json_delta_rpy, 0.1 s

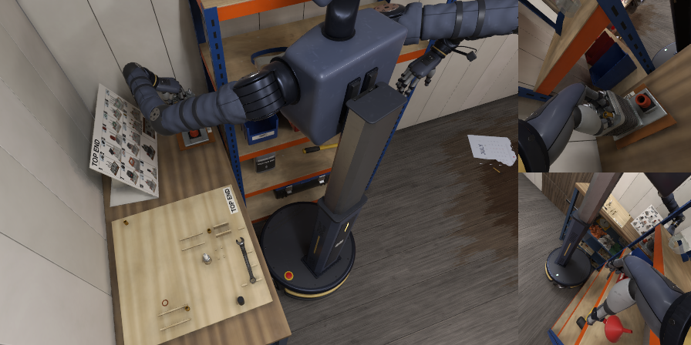R 17 -466 242, 0 0 -100, 13 99 0, 96, tips 15 -12 123, 21 106 124, 4 106 125, -13 107 122, -28 104 102. L 580 288 187, 11 -5 -99, 28 96 -1, 8, tips 16 -34 125, 24 -56 125, 6 -58 125, -10 -43 56, -22 -42 51. Base. Camera -428 561 1135, 46 -30 -83, -59 -81 -4

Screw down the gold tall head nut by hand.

{"left": {"position": {"x": 0.3, "y": -0.4, "z": 0.1}, "rotation": {"roll": -1.2, "pitch": 0.6, "yaw": 10.2}, "grip": 0.14, "thumb": {"thumb_x": 0.3, "thumb_y": 1.3, "thumb_z": -0.3}, "index": {"index_x": 0.0, "index_y": -1.6, "index_z": 0.1}, "middle": {"middle_x": 0.0, "middle_y": -1.9, "middle_z": 0.0}}}
